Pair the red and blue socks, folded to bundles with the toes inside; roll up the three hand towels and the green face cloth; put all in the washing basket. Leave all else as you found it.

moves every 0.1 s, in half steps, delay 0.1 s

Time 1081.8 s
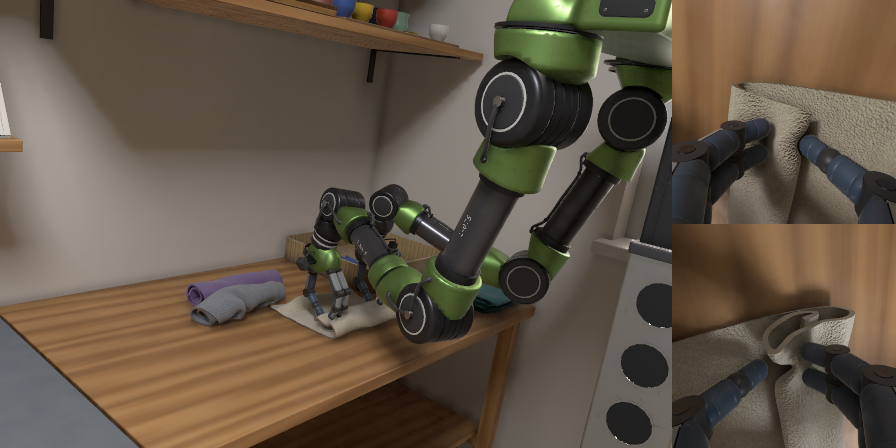C513 R540622592523595479567469432026t500478646i512521647m488522647e615587557 L511621559523595479426531560024t500521646i512480647m488480647e554588489

R496496502504500505500t500497500m500500499 L496498502504500505500t500503500m500497500
R498492503m500499500 L496494502504500505500
R499486502506500506500m500499500 L498486503507500507500
R499478502508500510500 L499480502508500510500
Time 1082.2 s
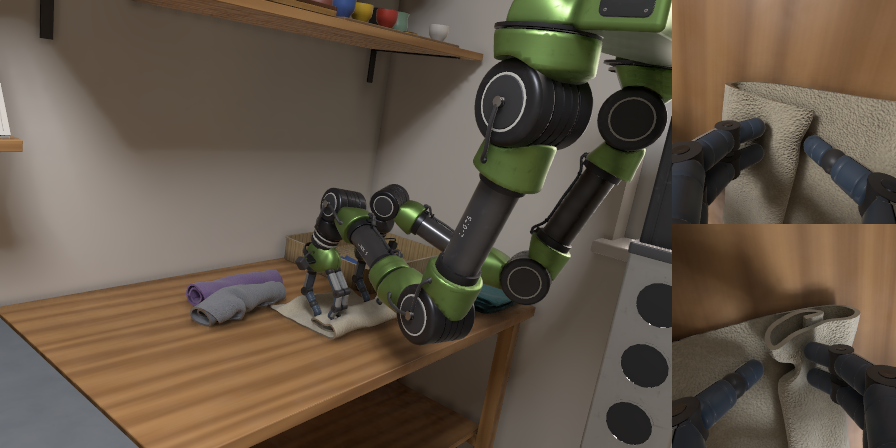C513 R539622593521596481567472432033t500475646i512524647m488525646e615587557 L510621559520596481425528560032t500525646i512476647m488476647e554588488

R501474498511500512500 L500474500511500512500
R502470497513500513500t500499500i500502500m500501500 L502472497511500512500t500502500i500498500m500498500
R509474494511500512500 L507474493510500511500
R512476489510500511500t500497500i500503500m500503500 L514478490508500510500t500503500i500497500m500497500
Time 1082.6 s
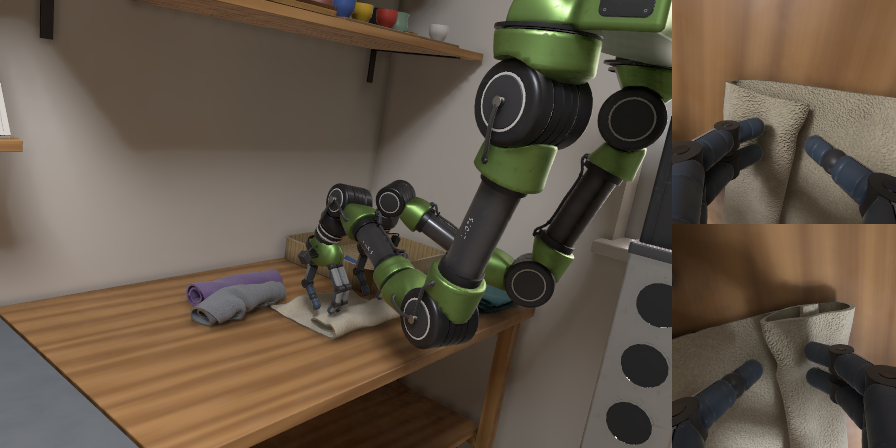C513 R539618593515598487569480430033t500474646i512525647m488525647e617588556 L510617560514598487424519562033t500526646i512476647m488476647e556589486

R517480485508500510500m500502500 L516480486508500510500
R521480482507500507500t500497500i500503500m500503500 L518482483508500510500t500503500i500497500m500497500
R522482481507500507500 L518482483508500510500
R523482479507500507500t500497500i500503500m500503500 L521482482507500507500t500503500i500497500m500497500
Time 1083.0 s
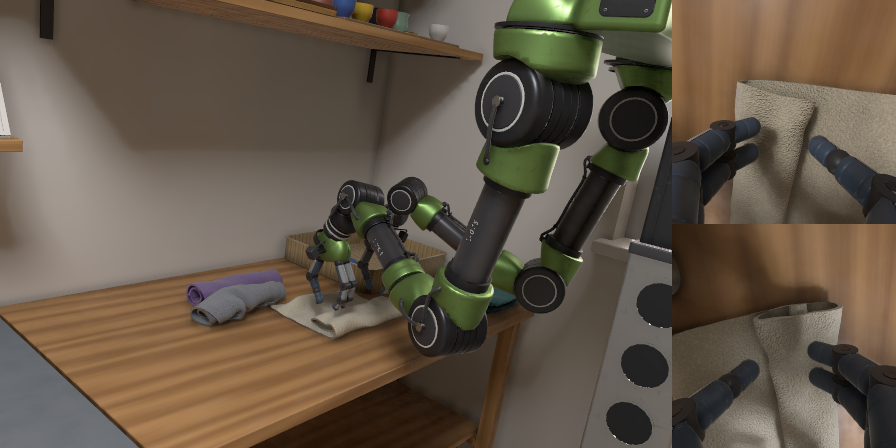C513 R541614591508599492570488429039t500471646i512527647m488527647e622590553 L512614558508599492423512562039t500529646i512473647m488473647e559590482

R522482481508500510500 L521482482507500507500
R521484482506498509500 L520484484507500507500
R516488486 L515488488506500506500
R509494494503500502500
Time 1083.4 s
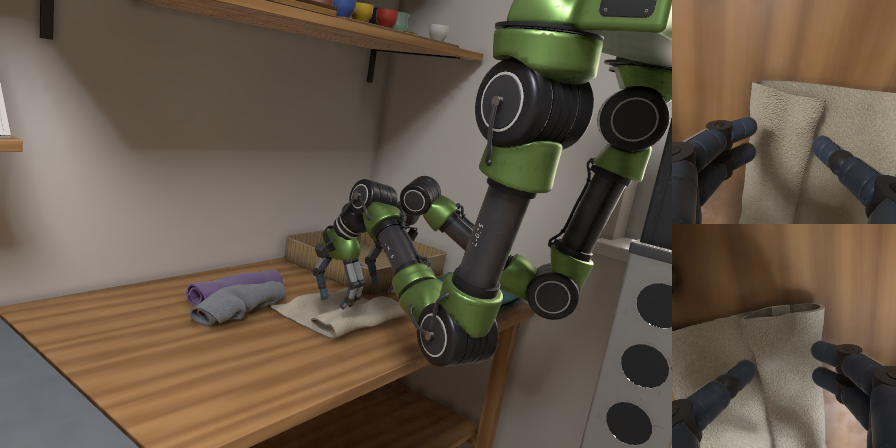C513 R544611588503600497571495429044t500469646i512530647m488530647e628591550 L515611555504600497422505563044t500531646i512470647m488470647e562591477

R504498498
hold
hold
hold
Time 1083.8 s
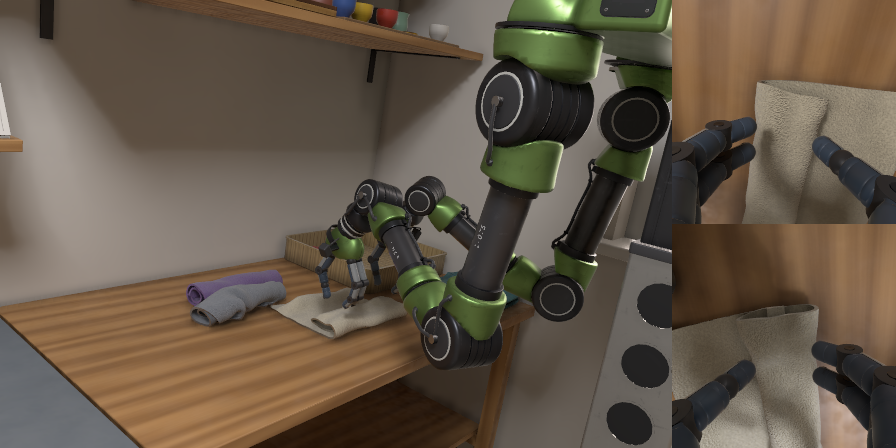C513 R545610587503600498571497429045t500468646i512530647m488530647e629591549 L516610555502600498422503563045t500532646i512470647m488470647e563592475

R501502498t500496500i500504500m500504500 L500502500t500504500i500496500m500496500
R499504497501500503500 L502504501501500503500t500503500
R499508497t500493500i500507500m500507500 L501508503t500507500i500492500m500492500
R499508497t500497500i500503500m500503500 L503508502t500503500i500497500m500497500
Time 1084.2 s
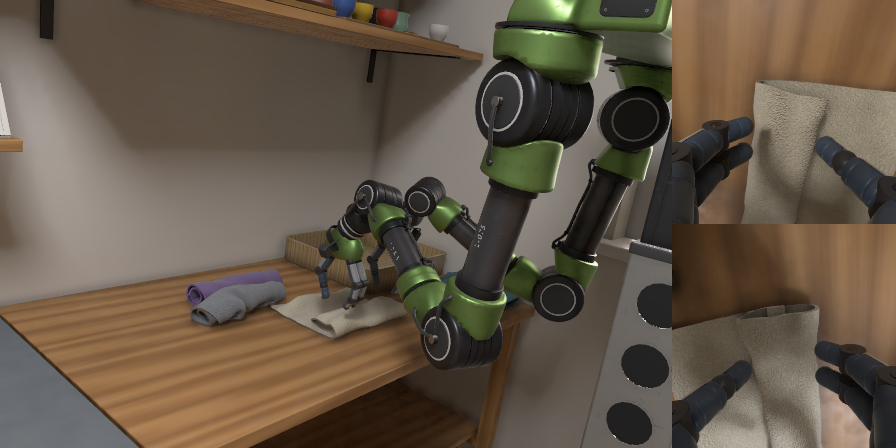C513 R545611587502600498571497429051t500465646i512533647m488533647e630591549 L515611555502600498422503563050t500534646i512467647m488467647e563592475

R499508497502500501500t500492500i500508500m500508500 L503508502502500501500t500508500i500492500m500492500
R498508499503500502500t500497500i500504500m500504500 L503508502503500502500t500503500i500497500m500497500
R498508499t500491500i500510500m500510500 L502508501t500509500i500490500m500491500
R499506497502500504500t500497500i500504500m500504500 L502508501t500503500i500496500m500496500
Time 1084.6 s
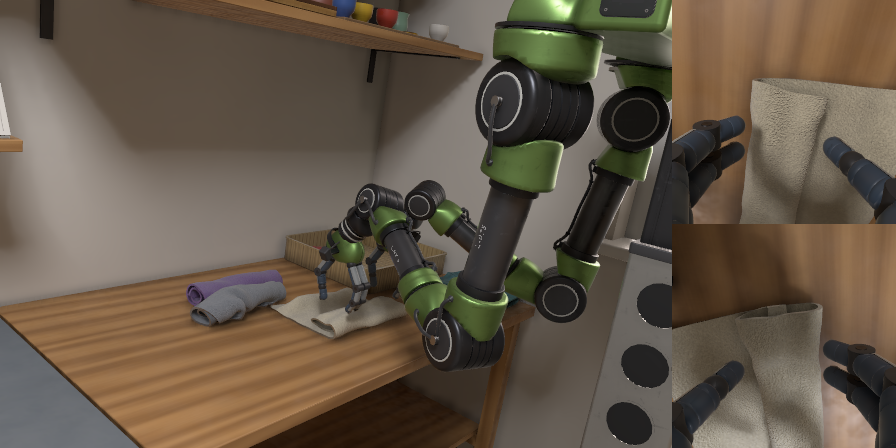C513 R545613587501600499571499429064t500459646i512540647m488540647e631592549 L516613556501600499422501563063t500541646i512461647m488461647e564592474

R499506497t500491500i500509500m500509500 L502508501502500501500t500510500i500490500m500490500
R499508497t500496500i500504500m500504500 L501508503502500504500t500504500i500496500m500496500
R498510499502500501500t500490500i500510500m500510500 L501508503t500510499i500490499m500490499
R499514497i500507499 L501512503
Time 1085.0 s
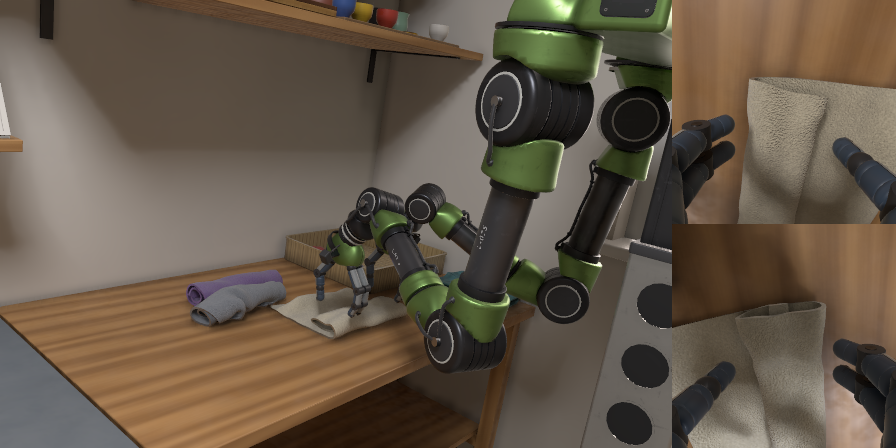C513 R544614587500600500571500429078t500452646i512547647m488547647e632592548 L516614556500600500422500563078t500548646i512453647m488453647e564592473

R501518498502500504500 L502518501503500502500t500506500
R501524498502500504500 L503526499
R500530500504500505500 L503530499502500504500i500499500m500499500
R500532500 L501532498502500504500
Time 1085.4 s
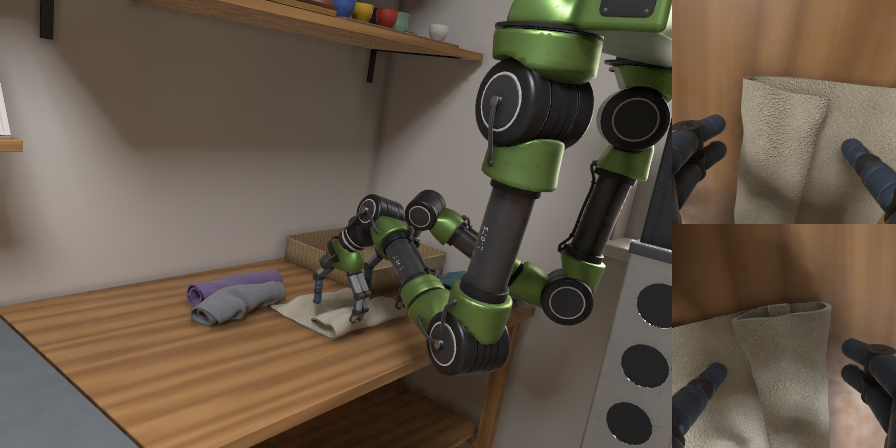C513 R544618587498600501571502429092t500445646i512554647m488554647e634592548 L516618557498600501422498563092t500556646i512446646m488446646e565592472

R501532498 L500530500
R501528498 L500528500
R501524498 L502524501
R503520499 L503522499
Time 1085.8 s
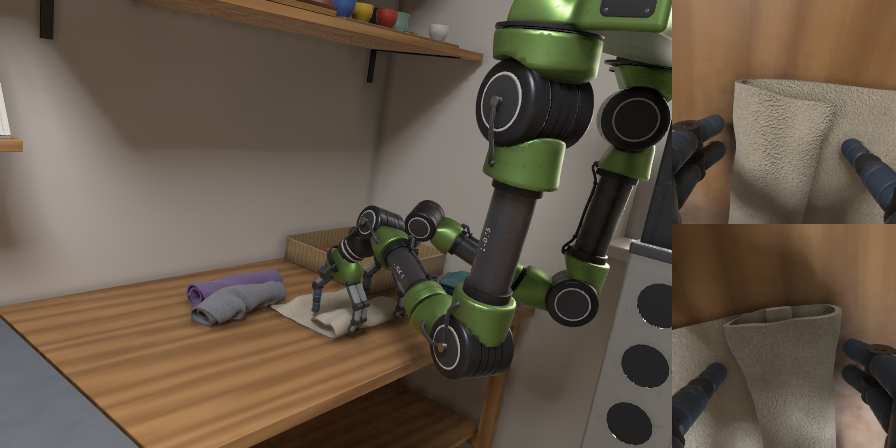C513 R544623587497600502571504429092t500445646i512554646m488554647e636592547 L515623557497600502422496563093t500556646i512446646m488446646e566592469

R502512501
L501506498
R501502498
hold
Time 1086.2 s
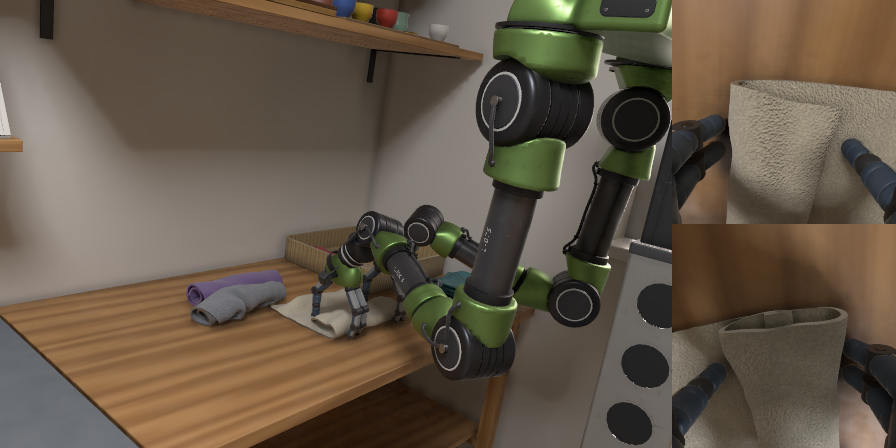C513 R544625587497600502571504429092t500445646i512554646m488554647e637592547 L516625557497600502422496563093t500556646i512446646m488446646e566592469

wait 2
Rt500501500i500498500m500499500 L504498498t500499500i500502500m500502500
R504498498t500507500i500493500m500495500 L505498496t500493501i500506501m500507501
R505498496t500504499i500496500m500496499 L505498496t500496500i500505500m500504500
R505498496502500501500t500504499i500495500m500496499 L505498496t500496499i500505500m500505500
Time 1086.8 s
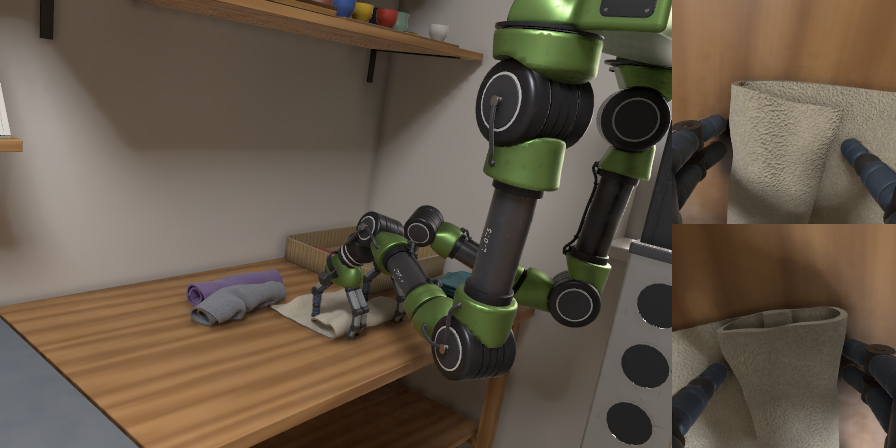C513 R544625587497600502571504429089t500446646i512552646m488553647e637592547 L516625557497600502422496563089t500554646i512447647m488448646e567592468

R505498496t500501500i500498500m500499500 L505498496t500497499i500503500
R505498496t500508500i500493500m500495500 L505500496502500501500t500497500i500503500m500504500
R505498496t500504500i500497500 L505500496t500487500i500511500m500511500
R505498496t500506500i500496500m500495500 L505498496t500495500i500505500m500505500
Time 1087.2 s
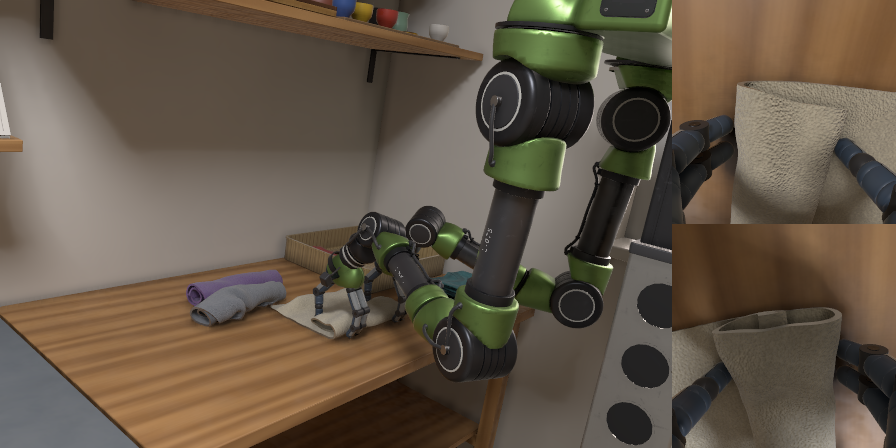C513 R544625586497600503571504429079t500452645i512547646m488549646e638592546 L516625556497600502422496563079t500549645i512452647m488453646e567592468

R505500496t500516498i500487499m500487499 L505498496t500497500
R505500496t500525496i500480498m500480498 L506498494t500492499i500507499m500507499
R505500496t500525494i500479497m500479497 Lt500489498i500509499m500510499
R505498496t500516496i500485498m500485498 L504500493t500486498i500511499m500512499
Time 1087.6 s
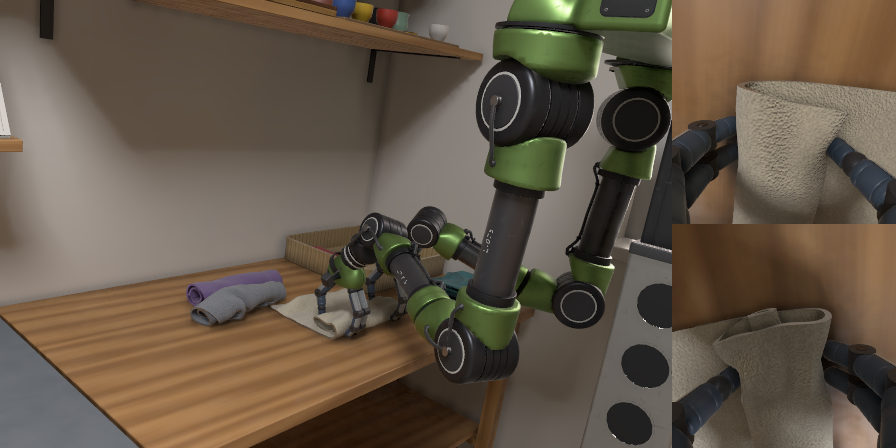C513 R545626586497600503571504429050t500468644i512535646m488536646e639592546 L517625555496600503422495563065t500541645i512459647m488459646e567592467

R505498496t500502500i500496500m500496500 L504500493t500486498i500512499m500512499
R505498496t500491504i500505502m500504502 L506500494t500491499i500508499
R506500494t500483505i500512503m500511503 Lt500498500i500503500m500503500
Rt500489504i500507502m500506502 L505498496t500505502i500497501m500497501
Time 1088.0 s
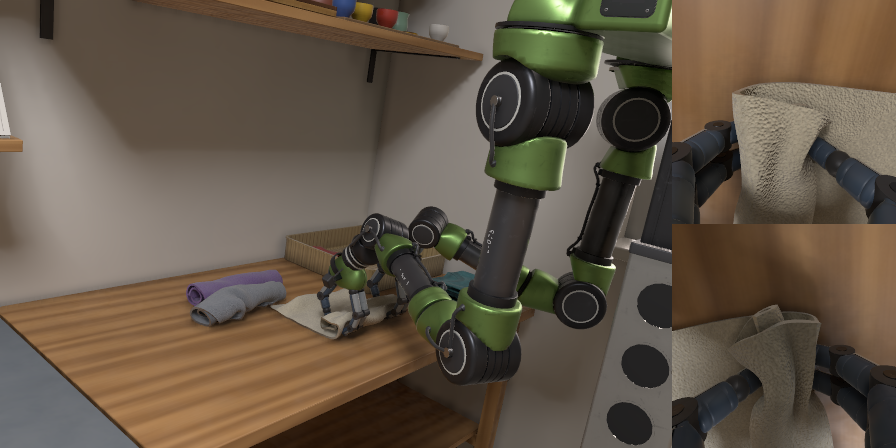C513 R546625585497600503570504429028t500479642i512524645m488525645e640592546 L518626555496600503422495563036t500525643i512472645m488473645e568592466

R505500496t500493502i500505501m500505501 L505498496t500509502i500495501m500494501
R505498496t500500501i500499500m500499500 L505498496t500505502i500498501m500497501
R506498494t500501500i500499500 L505500496
L505500496
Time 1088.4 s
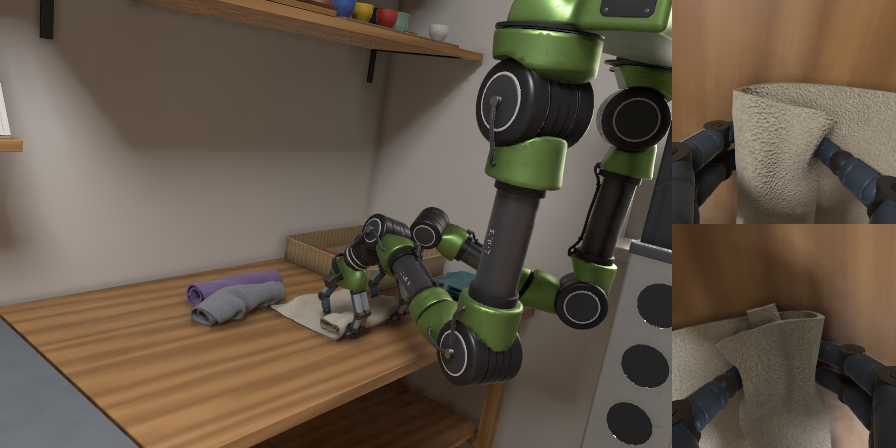C513 R546625585497600503570504429047t500467646i512531647m488532647e640592545 L518625554496600503422495563045t500532645i512469646m488470646e568593465

hold
hold
L501498498
hold
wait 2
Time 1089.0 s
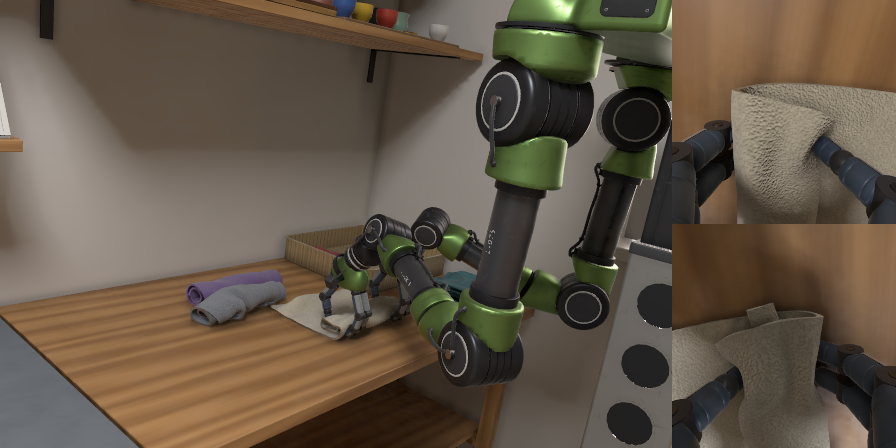C513 R547625584497600503571504429045t500468646i512531647m488531647e641592545 L519626554496600503422495563045t500532646i512470646m488470646e568593465

R500498500496500495500t500501500i500499500 L500498500497500493500t500499500
R499496502492500490500t500505499i500496499m500496499 L499496502493500489500t500495499i500503500m500503500
R496496502489500488500t500511497i500492498m500492498 L496494502488500485500t500489497i500508498m500508498
R495496504488500485500t500516495i500488497m500487497 L495494504486500484500t500483495i500513497m500513497
R497494505486500484500t500517495i500486497m500486497 L497494505486500484500t500482494i500515496m500514496
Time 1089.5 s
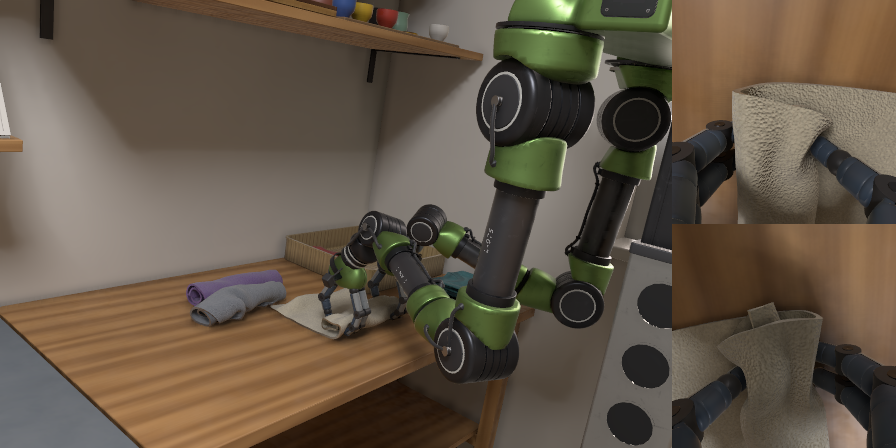C513 R547625585501600499571499429037t500473645i512527646m488527646e637592546 L519625554502600499422502563038t500527645i512472646m488473646e567592468

R496494502486500484500 L498494503486500484500t500488497i500511498m500511498
R496494502486500484500t500505500i500494500m500495500 L498496503485502486500t500495500i500506500m500506500
R496494502488500485500t500501501i500497500 L496496502487500487500t500500502i500502501m500502501
R497496505487500487500t500499501i500499500m500500501 L496496502487500487500t500502502i500500501m500500501
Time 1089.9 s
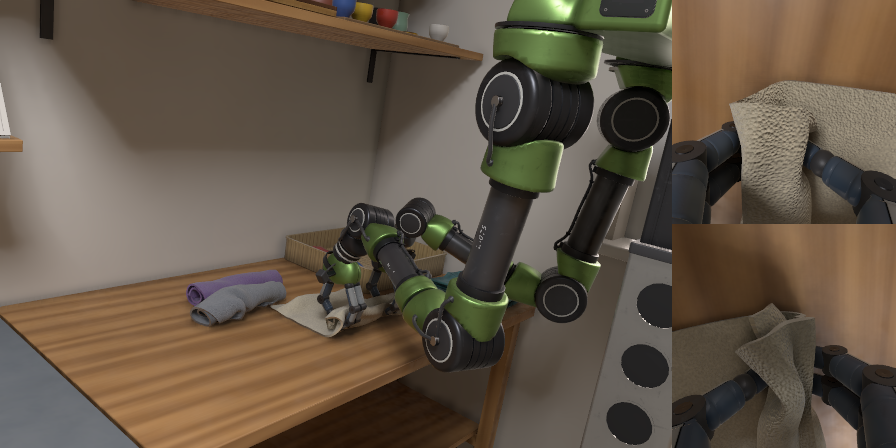C513 R546625585510599491570486430014t500486641i512518644m488516644e630591549 L518624555511599491423514562012t500513641i512483644m488484644e563592475

R497496505487500487500t500496502i500501501m500502501 L495496504488500485500t500505502i500498501m500497501
R495496504487500487500t500493503i500503502m500504502 L495496504488500485500t500507503i500496502m500496502
R495496504488500485500t500495502 L495496504488500485500t500504502i500498501m500497501
R495498504488500485500t500501500i500499500m500499500 L495496504488500485500t500502501
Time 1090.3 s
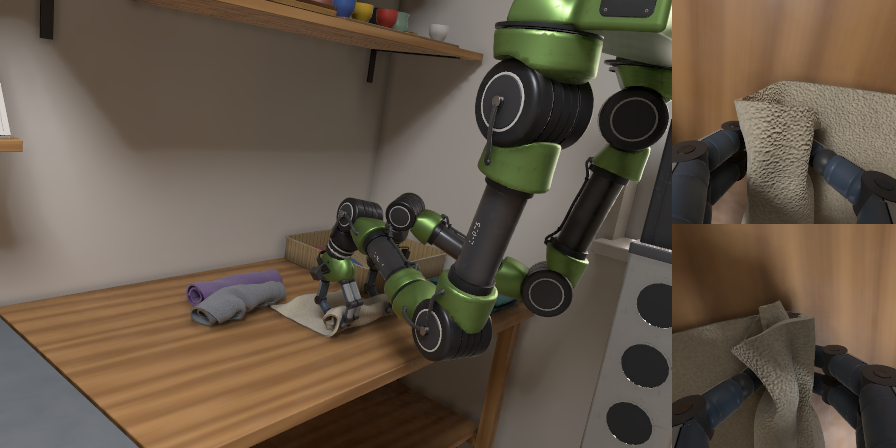C513 R545624586517597484569477431018t500483644i512519646m488517645e624590552 L517624555518597484425524561018t500517644i512482646m488482645e559590481

R495498504488500485500t500507498i500495498m500495499 L495498504488500485500t500496499i500504499m500503499
R495498504486500484500t500513496i500490497m500490497 L495498504487500487500t500491497i500508498m500507498
R495496504486500484500t500518493i500486495m500486495 L495498504487500487500t500485494i500512496m500512496
R495498504487500487500t500518492i500485495m500485495 L495498504487500487500t500481491i500516494m500516494
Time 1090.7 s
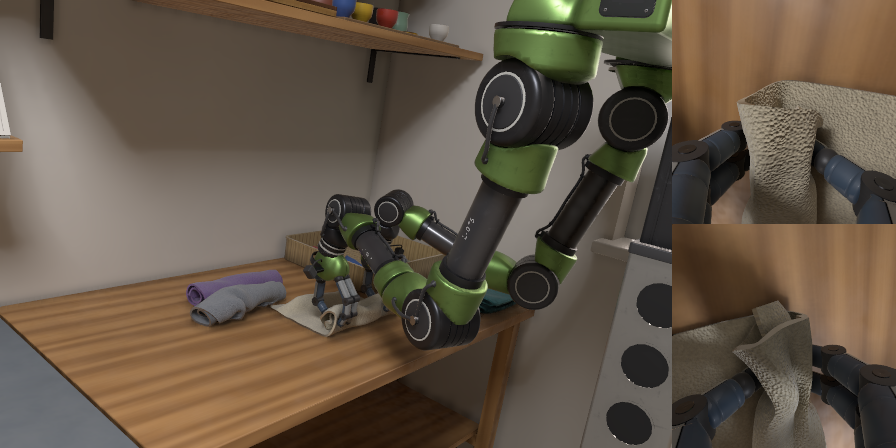C513 R544624587526594477566465433017t500483644i512518646m488517646e618588555 L517624556527594477427535559020t500518645i512482646m488481646e555588487

R495498504489500488500t500515493 L495498504488500485500t500485494m500513496
R498498503491500492500t500512495i500488496m500490497 Lt500489496i500511496m500510497
R499498502496500495500t500510496i500490497m500492498 L499498502496500495500t500491497i500509497m500509498
Rt500509497i500492498m500493498 Lt500492497m500508497
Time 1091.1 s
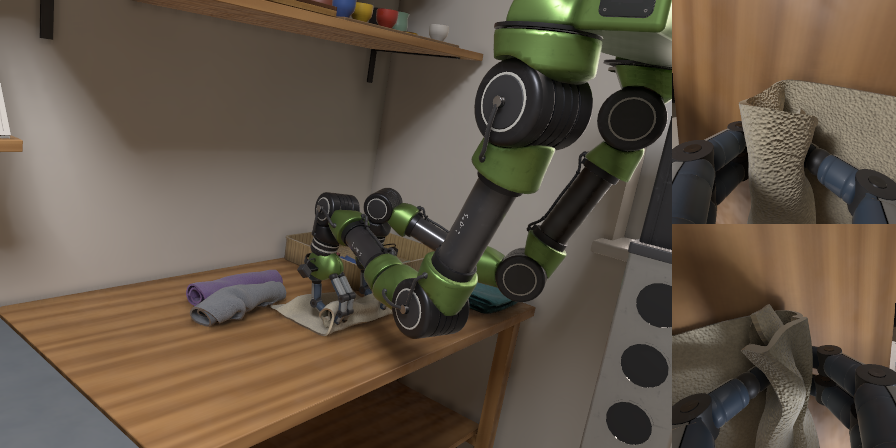C513 R544624587534589469562454437008t500488643i512515645m488512645e612586558 L516624557535589470431546556007t500511642i512487645m488487645e552586492

Rt500508497i500493498m500494498 Lt500494498i500508498m500507498
Rt500507498i500493498m500495498 L501498498t500495499i500506498m500505498
Rt500505499i500494499m500496499 L501498498t500497500i500505499m500504499
Rt500504499i500495499m500497499 Lt500498500i500504499m500503499
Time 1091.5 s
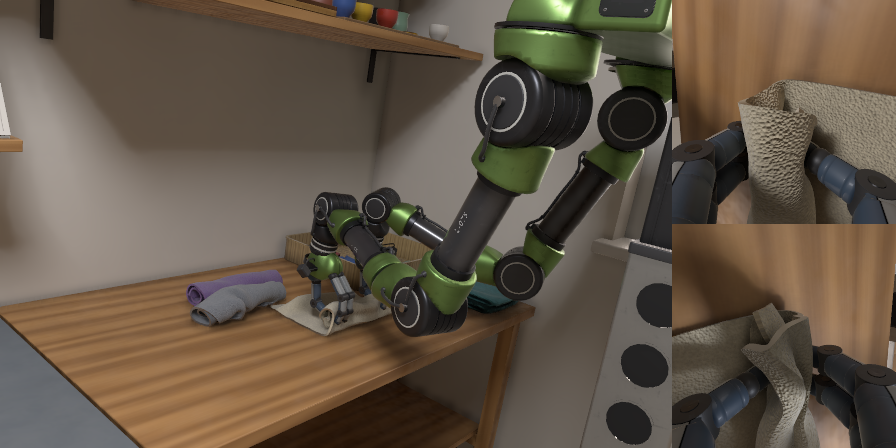C513 R543623587535588469562453437010t500487643i512515646m488512645e612586559 L516624557535588469431547555008t500511643i512486646m488486645e552586492

Rt500504499 Lt500498500i500504499m500503499
Rt500503500i500496499m500498500 Lt500499500i500503499m500502499
Rt500502500i500497499m500499500 Lt500500501i500502499m500501500
R499498502498500499500t500501500i500498499m500499500 L499496502498500499500t500501500
R493494507496500495500 L493494507495500497500t500501500m500501500
R488492511493500493500t500501500m500499500 L487492513493500493500i500502500m500501500
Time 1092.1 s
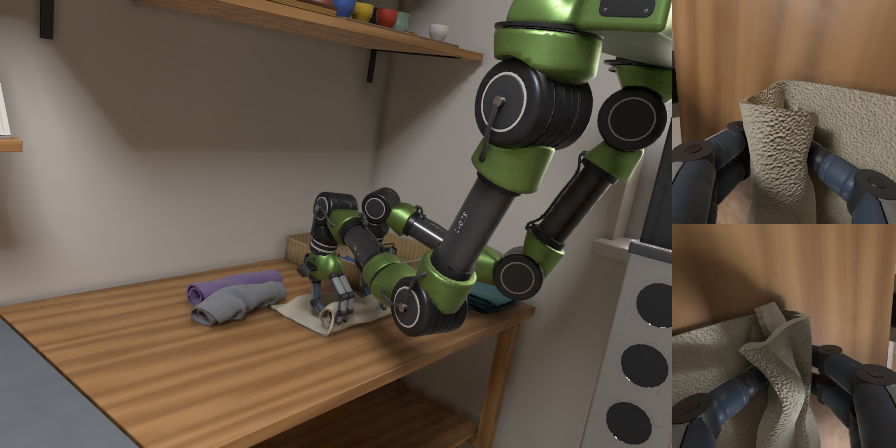C513 R543623588535588468562453437013t500485645i512516647m488514646e611586559 L516623557535588469431547555012t500514645i512485646m488485646e551586492

R484490514494500491500t500501500i500498500 L484490514491500492500i500501500
R487492513496500495500t500501500m500500499 L485492512496500495500m500501500
R488494511503500502500t500500499i500499500m500500499 L488494511502500504500t500501501i500500499m500499500
R492496509506500509500t500495500i500503500m500505500 L490496508508500510500t500506501i500495500m500495500
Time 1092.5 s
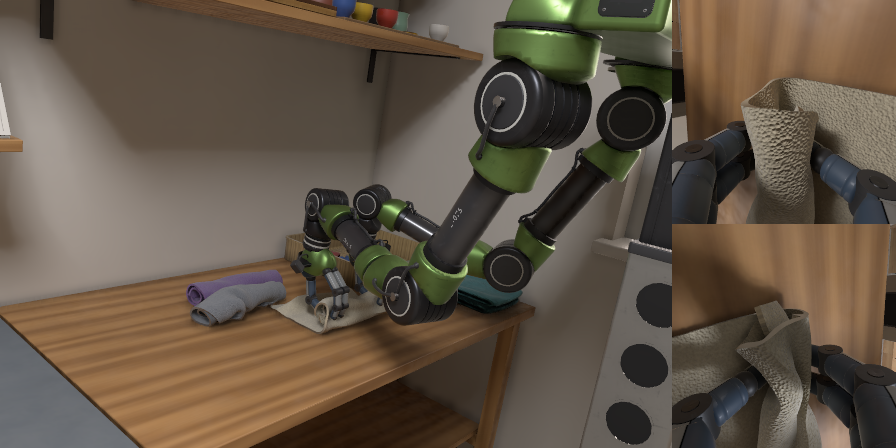C513 R541622590539586465560448439014t500484645i512516647m488514647e607583562 L513622559539585465433552553013t500515645i512485647m488485647e548584497

R490496508510500511500t500497500i500501499m500503500 L493496507510500511500t500504501i500498500m500498500
R492498509511500512500t500492500i500507499m500508500 L493498507510500511500t500509500i500492500m500493500
R490498508511500512500t500496500i500502500m500503500 L489498510511500512500t500503500i500498500m500498500
R490498508511500512500t500493500i500507500m500507500 L490500508511500512500t500507500i500493500m500493500
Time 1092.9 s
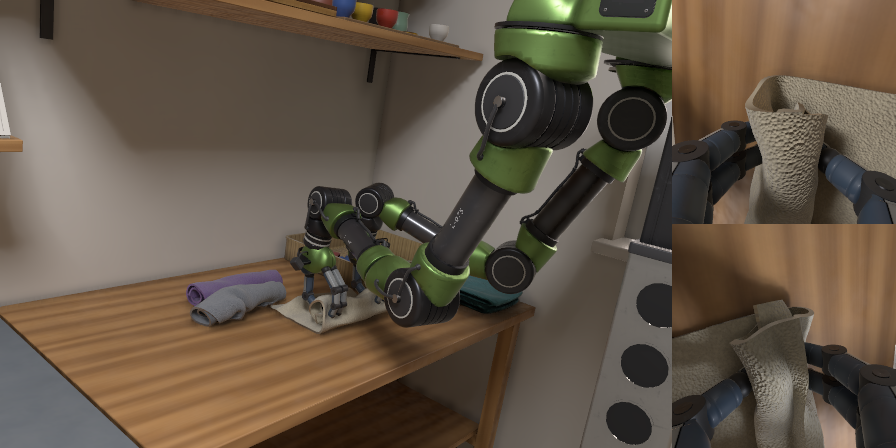C513 R539622592533590470563456436025t500478645i512520646m488520646e607584561 L511622561533589470430545556025t500522646i512480647m488480647e549584496

R490498508511500512500t500499500i500502500m500502500 L490498508511500512500t500501500i500499500m500498500
R491498506511500512500t500494500i500507500m500507500 L491498506511500512500t500506500i500493500m500493500
R493498507510500511500t500499500i500501500m500501500 L491498506510500511500t500501500i500498500m500499500
R493498507510500511500t500494500i500507500m500507500 L492498509510500511500t500506500i500493500m500493500
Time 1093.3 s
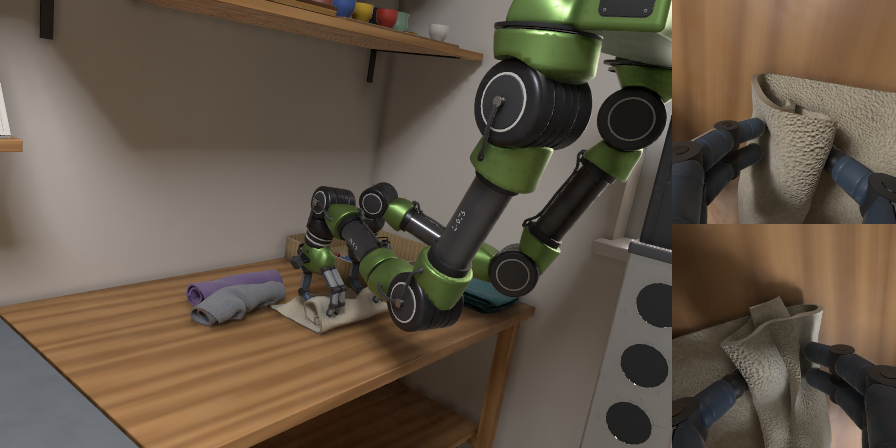C513 R537622594527593476566464434035t500473646i512525647m488526646e609585560 L509622563527593476427536559035t500527646i512475647m488475647e550585494

R492498509508500510500t500499500i500501500m500501500 L492498509508500510500t500501500i500499500m500499500
R490498508508500510500t500493500i500507500m500507500 L492498509508500510500t500507500i500493500m500493500
R491498506508500510500t500498500i500501500m500501500 L491498506508500510500t500502500i500499500m500499500
R491498506510500511500t500493500i500507500m500507500 L491498506510500511500t500507500i500493500m500493500
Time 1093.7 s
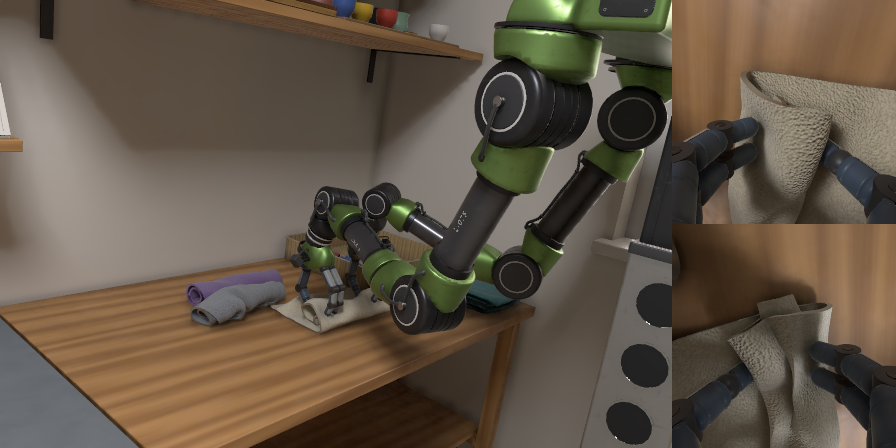C513 R535622595522596481567471432042t500470646i512529647m488529646e611585559 L507622564522596480426529560042t500530646i512471647m488471647e551586493

R493498507510500511500 L491498506510500511500
R494498506 L494498506
R498498503504500505500 L498498503504500505500
hold
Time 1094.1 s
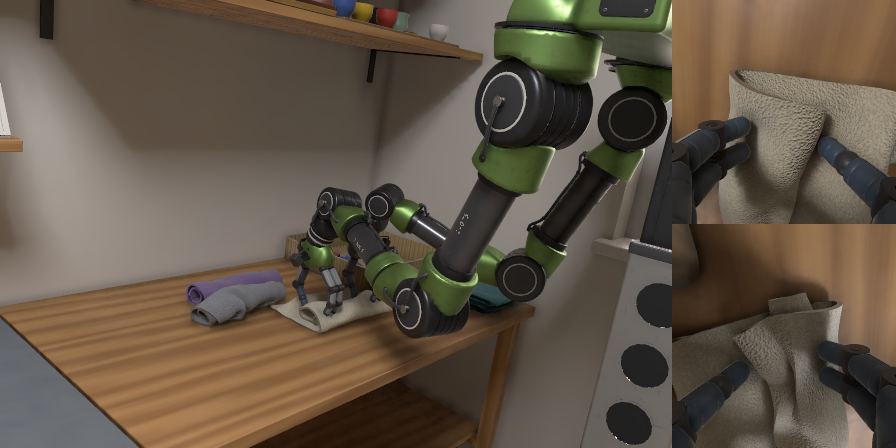C513 R533622597516598486569478431055t500463646i512535647m488535646e613586558 L505622566516598486424522561055t500537646i512465647m488465647e552587491

R500500500
L501498498
hold
R501498498t500498500i500502500m500502500 Lt500502500i500498500m500498500
R502496497502500501500 L502498497502500501500
R504496498502500504500t500497500i500503500m500503500 L503498495502502504500t500503500i500497500m500497500
R505496496504500505500 L505498496504502505500
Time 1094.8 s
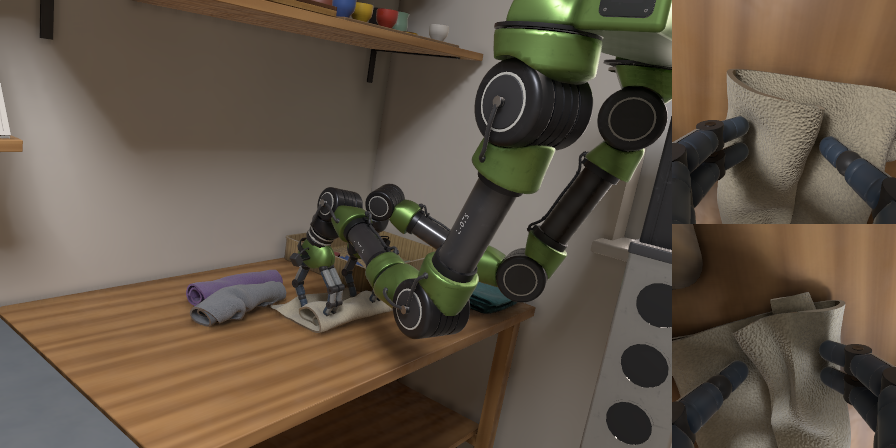C513 R533622597515598486569480431057t500462646i512536647m488537646e613586558 L505622566515598486424520562057t500538646i512464647m488464647e553587491

R505498496506500506500i500502500 L505498496504500505500i500498500
R503502495506500506500 L505500496506500506500
R502506497506500506500m500501500 L504504498506500506500m500499500
R502508497506500506500i500501500 L504508498506500506500
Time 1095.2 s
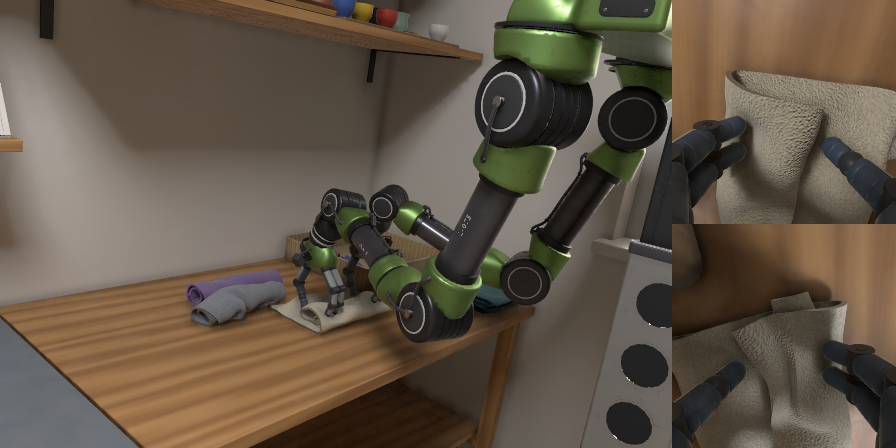C513 R534622596512599489570484430061t500460646i512538647m488539646e615587557 L506622566512599489424517562061t500540646i512461647m488462647e554588489

R504510498506500506500 L502510497506500506500
R504512498506500506500 L501510498507500507500
R503510499505500508500 L501510498506500506500
R501506498 L501506498504500505500
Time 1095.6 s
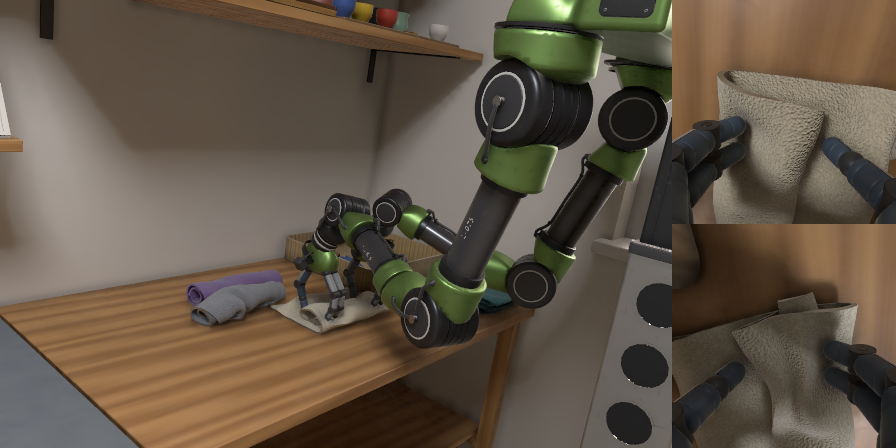C513 R534623596509599492570488430062t500460646i512539647m488540646e618588555 L506623565509599492423512563062t500540646i512461647m488461647e556589486

hold
R501502498502500501500 L501500498m500499500
hold
hold
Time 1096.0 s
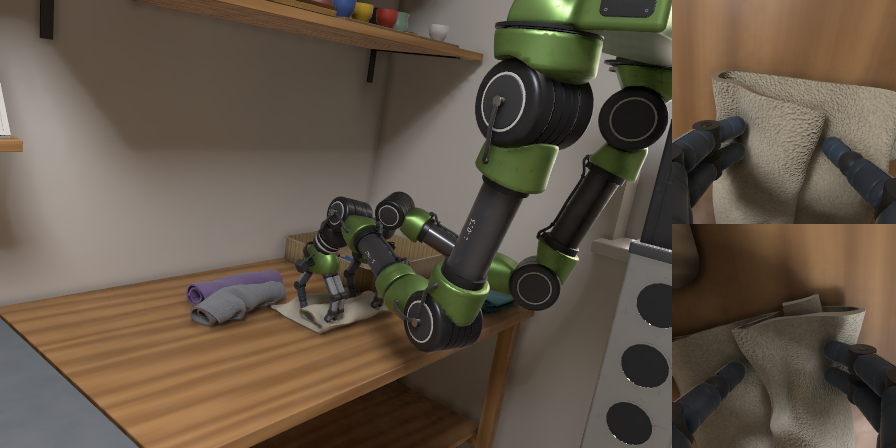C513 R534624596506600493570491430062t500460646i512539647m488540646e619589555 L506624565507600494423509563062t500540646i512461647m488461647e557589485

Rt500501500i500499500m500499501 Lt500499500i500501500m500501500
R504500498t500503500i500498500m500498500 L504500498t500497500i500502500m500502500
R505500496t500508499i500494500m500495500 L505500496t500493499i500506500m500506500
R506500494498500499500t500502500i500499500m500499500 L506500494498500499500t500498500i500501500m500501500
R506500494t500509498i500492499m500492499 L506500494t500491498i500508499m500508499
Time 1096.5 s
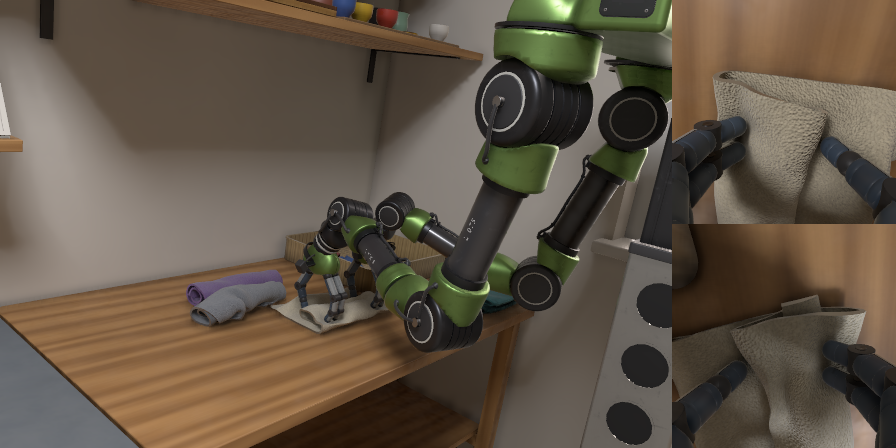C513 R534624596507600494570491429057t500463645i512538647m488537646e620589554 L506624565507600494423509563057t500537646i512463647m488463647e557589485

R506500494t500518496i500485498m500485498 L508500495t500497500i500503500m500503500
R506500494501500498500t500527491i500478495m500478495 L508500495498500499500t500493499i500505499m500505499
R507500493t500523492i500480495m500480495 L506500494t500485497i500513498m500513498
R506500494499500497500t500512497i500487497m500486497 L507500493t500475492i500520495m500520495
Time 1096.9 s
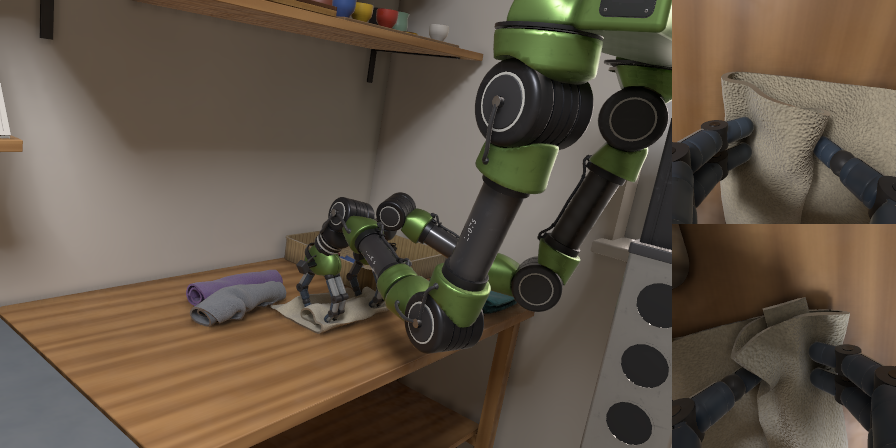C513 R535624595507599493570490430035t500476643i512528646m488528645e620589554 L507624565507599493423510563047t500532645i512468646m488467646e557589484

R506500494t500501503i500495501m500495501 L506500494499500497500t500476491i500520495m500520495
R505498496497500498500t500498503i500498501m500497501 L506500494498500496500t500485495i500514497m500514497
R506500494497500498500t500496503i500500501m500500501 L505500496t500495500i500508499m500507499
R508500495498500496500t500493504i500503502m500504502 L505500496497500498500t500500502i500505500m500504500
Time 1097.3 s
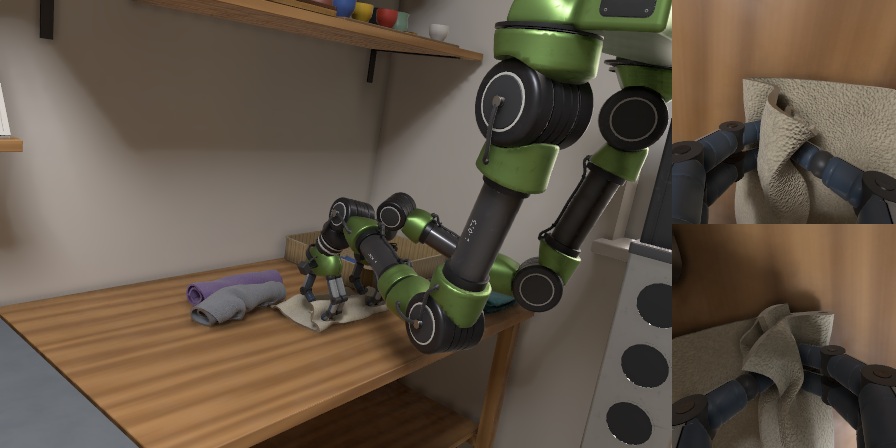C513 R536624594509599492570489430011t500488641i512516644m488516644e620589554 L508624564509599492423512563012t500512639i512482644m488482643e557589484

R508500495498500496500t500490504i500506502m500506502 L506498494497500498500t500501502i500503500m500502501
R506500494498500496500t500495503i500503502m500504502 L506498494498500496500t500500502
R506500494496500495500t500497501 L506498494498500496500t500500501i500503500
Rt500502500i500498500m500498500 L506500494498500496500t500497500i500504500
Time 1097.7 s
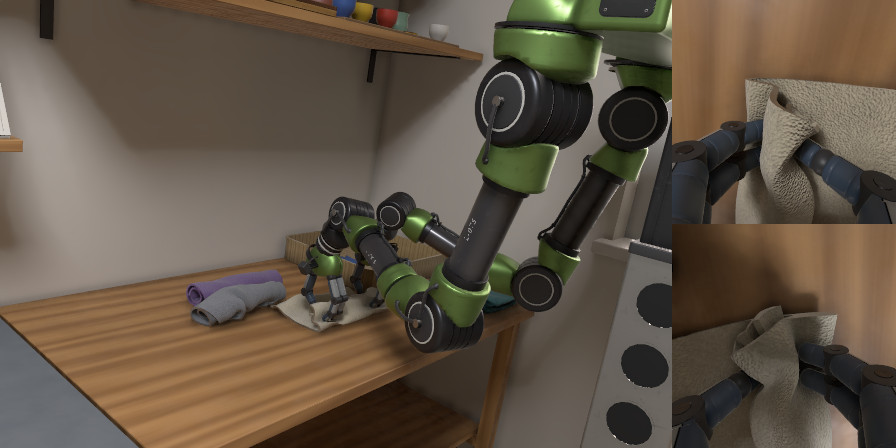C513 R537624594511599491570486430024t500479645i512520646m488520646e620589554 L509624563510599490423514563016t500515643i512482645m488482645e557589484

R505498496497500498500t500506498i500495498m500496499 L506500494495500497500t500493497i500507498m500506498
R505498496497500498500t500513496i500491497m500491498 Lt500493498i500507498m500506499
Rt500515494i500489496m500489496 L504498498t500495499i500506498m500505499
Rt500510497i500492498m500492498 Lt500496500i500505499m500503500
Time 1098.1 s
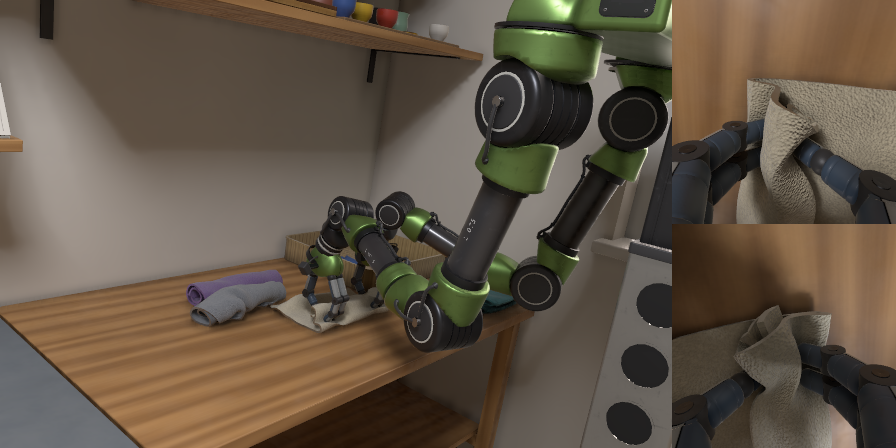C513 R537624593513599489570483430016t500484644i512516645m488518646e620589554 L510624562512599488424517562014t500514643i512483646m488484645e557589485

Rt500505499i500495499m500495499 Lt500497500
Rt500502500i500498500m500498500 Lt500498499i500504499m500502499
Rt500501500i500499500 Lt500499500i500503499m500502499
Rt500500501i500499500m500499500 Lm500501500
Rt500499500i500500501 Lt500500501i500502500
Rt500499500 Li500501500m500500501
Rm500499500 Lt500500501
Lt500499500
Rt500502500 Lt500497499i500503499m500502499
R502498497t500505499i500497499m500496499 L502500497501500498500t500495498i500505499m500504499
